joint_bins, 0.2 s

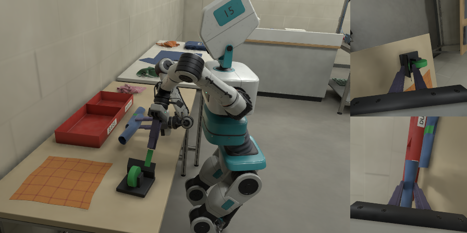R joints 101 -16 -142 119 38 -114 72, 470 -68 79, 97 -20 -14, -14 3 -99, 31. L joints 132 25 -130 124 98 -89 64, 395 259 137, 19 57 -80, 26 75 60, 24. Torso joints 294. Base. Camera 386 1333 770, -7 -91 -42, -100 5 5

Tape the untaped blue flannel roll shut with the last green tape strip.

128 128 128 128 128 128 128 51 119 134 129 128 118 125 129 42 128 128 128 128
